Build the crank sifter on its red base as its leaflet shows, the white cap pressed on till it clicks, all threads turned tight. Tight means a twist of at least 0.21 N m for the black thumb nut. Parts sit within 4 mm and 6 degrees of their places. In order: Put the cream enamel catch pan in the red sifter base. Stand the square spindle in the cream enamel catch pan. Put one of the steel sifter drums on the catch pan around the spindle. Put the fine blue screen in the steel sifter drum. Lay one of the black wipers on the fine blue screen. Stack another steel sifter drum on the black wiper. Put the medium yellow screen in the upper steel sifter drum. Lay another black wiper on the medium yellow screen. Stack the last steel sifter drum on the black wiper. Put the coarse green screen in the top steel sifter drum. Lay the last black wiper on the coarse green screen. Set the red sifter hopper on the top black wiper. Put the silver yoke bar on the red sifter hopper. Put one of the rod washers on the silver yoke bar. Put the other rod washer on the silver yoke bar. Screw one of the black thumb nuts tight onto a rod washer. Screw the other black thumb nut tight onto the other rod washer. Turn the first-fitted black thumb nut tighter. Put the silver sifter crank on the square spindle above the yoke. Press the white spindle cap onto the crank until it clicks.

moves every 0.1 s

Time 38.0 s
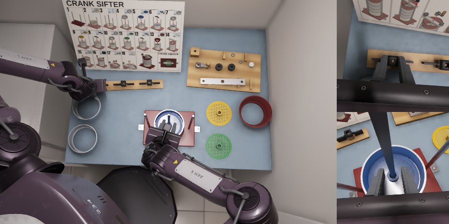C576 R502760302521571567595500470031e544657233 L429770346499591541600500503019e378648322

hold
R499498498
R498494493
R497487487
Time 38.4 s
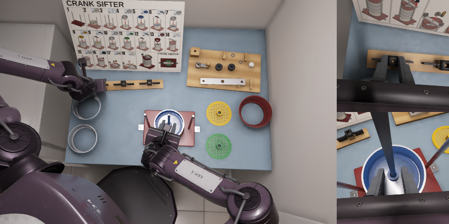C576 R501759301521571567595500470031e544657233 L429770346499591540600500503019e378648322

R496480481
R499477477
R514478479
R532481483500499500509 L500498498
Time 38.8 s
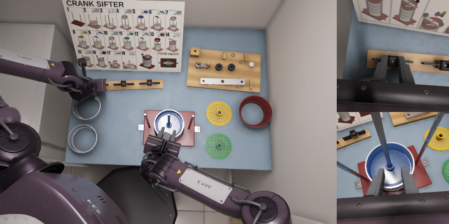C576 R501751294521571567595500470031e551652227 L429770346499591541600500503019e378648322

R547487489500498500500 L500491498
R557493495500498500500e525473469 L501482499
R558501503500497500500e529498457 L506472496
R558509510501497500500e525517455 L513463492
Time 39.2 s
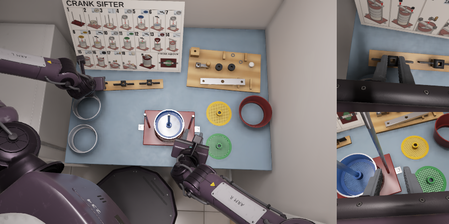C576 R526747291519571568596500473040e562641214 L430763345499591541600500503019e375644320

R552518519501497500500e515532465 L523457487500501500500
R545527526501497500500e504543479 L531455482
R533533531e494546494 L535455479500501500500
R522533531500499500500e487540507 L535459479500502501500
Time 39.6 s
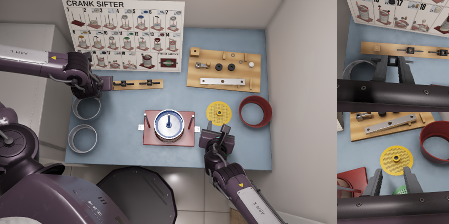C576 R547758302516570569597500477040e565658204 L443743338501591540600499501019e376644321

R510522520500499500500e489523509 L524472484
R502509507 L514484490
R498502502 L509489491e516502511
R497501501 L508491491e515500510
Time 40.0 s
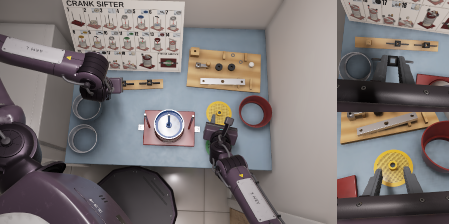C576 R550764308516571569598500478040e561664206 L451735333500592540600500500019e385647327

R499502501 L508491492e515500509
R501503502 L510492491500501500500e518495510
R501503502 L511491492e521486511
R500502502 L509490494e521482511
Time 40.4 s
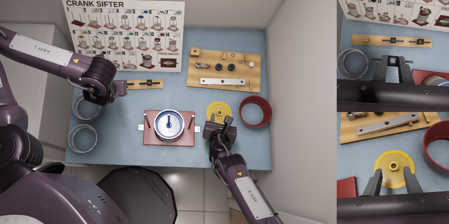C576 R550766310516571569598500478040e560665208 L455731330501591541600500499019e392644331

R500502501 L508490492e522482509
L516484485e538472511
R500499499e500502501 L526476477500501500500e558457511
Re503506499 L533472472e568452504
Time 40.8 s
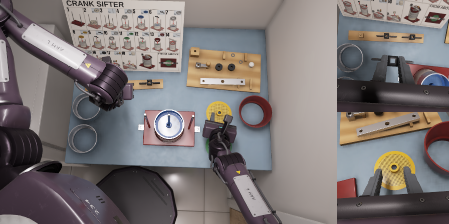C576 R550766310516571569598500478040e559665209 L461725325501592540600499499019e410630336

L536469467500501501500e571448490
L539469460e574441476
L539474456500501500500e571442462
L538482455e561454457
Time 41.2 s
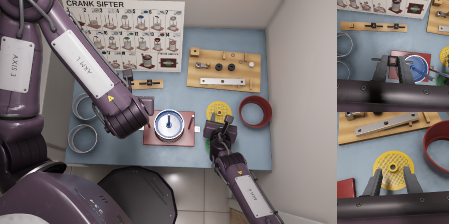C576 R550767310516571569598500478040e560666208 L479712309501591542600500497019e442605325

L536491457499501500500e552472459
L530500466e540491471
L522506482e525503486
L513507494499501499500
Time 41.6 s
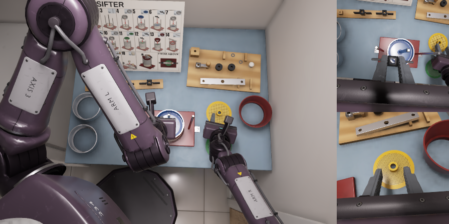C576 R550767310516570569598500478040e560666208 L491710295501591541600501497019e460599311

L504504499
hold
hold
hold
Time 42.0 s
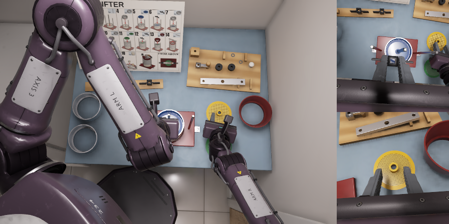C576 R550767310516571569598500478040e560666208 L494712295502591541600500496019e461600311

hold
hold
hold
hold
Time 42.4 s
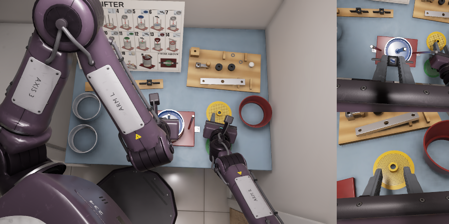C576 R550767310516570569598500478040e560666208 L494712295502591541600500496019e461600311

hold
R500499499 L505499504
R500499499 L511499510
L514501514
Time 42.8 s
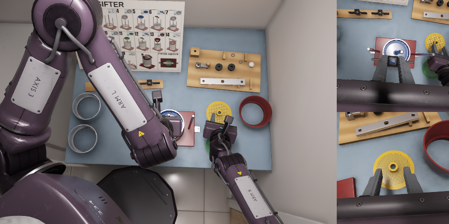C576 R550767310516570569598500478040e560666208 L496712297502591541600500496019e461600312

L515503514
L509507508500500500500
L502511502
L499512499
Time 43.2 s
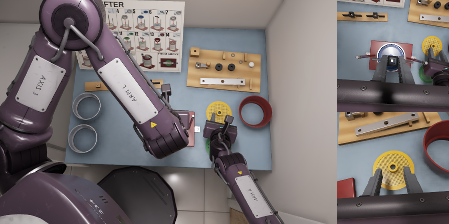C576 R550767310516571569598500478040e560666208 L501715301501591540600500496019e462603313

L498513498
L498521498
L500530499e516519499
L500539500e519527500
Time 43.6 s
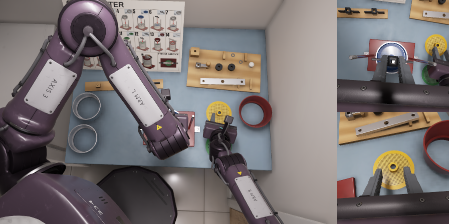C576 R550767310516570569598500478040e560666208 L501725301501591541600500496019e468609313

L500545500e516541507
L499547499e513547509
L499546499e508549509
L498540499e503545508
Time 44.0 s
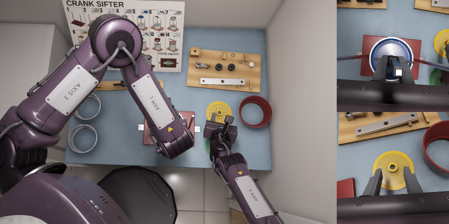C576 R551766310516570569598500478040e560666208 L501746301501591541600500496019e474629316

L498532499e498538507
L499521500e498525504
L499512499
L499504498
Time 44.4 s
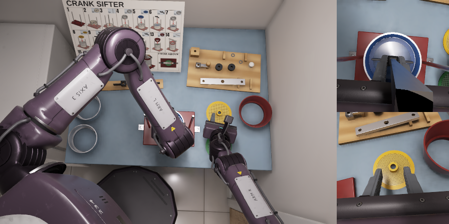C576 R550767310516571569598500478040e560666208 L501756301502591541600500496019e474640317

L499500499
hold
hold
hold
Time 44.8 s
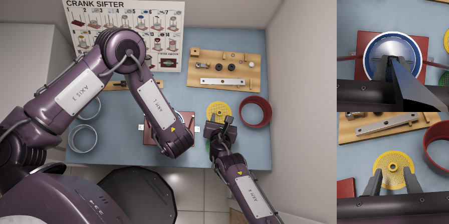C576 R550767310516570569598500478040e560666208 L501757301502591541600500496019e474640317

hold
hold
hold
hold
L499499499500500500510
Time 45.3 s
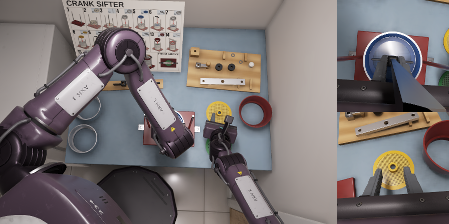C576 R550767310516570569598500478040e560666208 L501757301502591541600500496019e474640317

hold
hold
hold
L499498499
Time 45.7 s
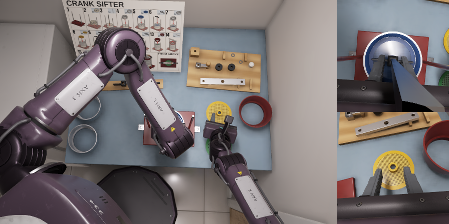C576 R550767310516570569598500478040e560666208 L501757301502591540600500496029e474640317

L499492496
L499486493
L499479489500499500500
L497476484500498500500
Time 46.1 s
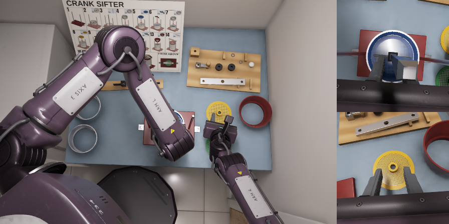C576 R550767310516570569598500478040e560666208 L501751298502591540600500497029e474637317

L491485478501495500500
L483499473501490501500e520500479
L471510468502484501500e527501470
L461516467503478500500e526509468
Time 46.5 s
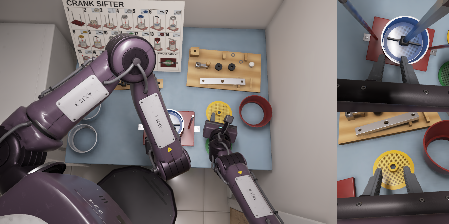C576 R550767310516570569598500478040e560666208 L493749287495591542599500512029e481636308

L452519472503472501500e517520479
L446518478503467501500e508520489
L444514484503463502500e500518499
L443511489503461503500e490521512
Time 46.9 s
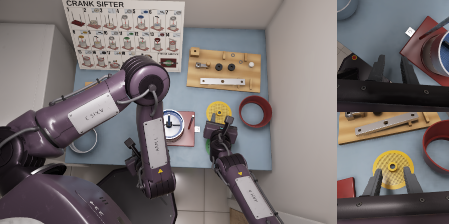C576 R551766310516570569597500478040e560666208 L471757277473588538582500557029e486645302

L444509494503460503500e479521526
L446507496502460503500e470516535
L446504498502460504500e457515543
L447502501501462505500
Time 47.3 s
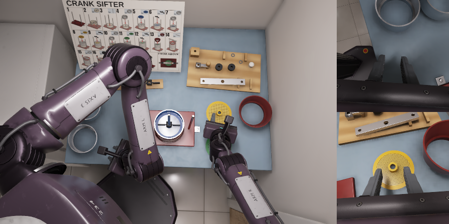C576 R550767310516570569598500478040e560666208 L446760275450585518534500594029e473653316

L449502503500465504500e435508544
L454502504500470503500e426510538
L467502503500481502500e440509524
L481503502500490501500e465506510
